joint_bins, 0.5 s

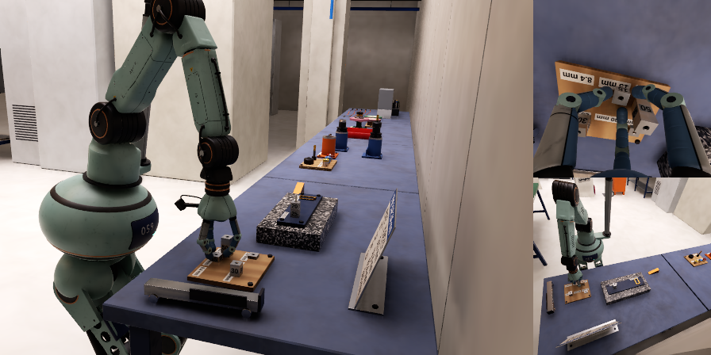R joints 21 26 127 8 20 -102, 334 -143 836, -1 0 -100, 29 96 -1, 33, tips 0 -24 146, 22 12 146, -21 12 147. Torso joints 266. Base. Camera 731 -1112 1298, -26 93 -25, 96 28 4

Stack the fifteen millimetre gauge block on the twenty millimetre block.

128 131 128 129 125 127 18 128 131 127 123 125 126 133 125 125 128 128 128 128
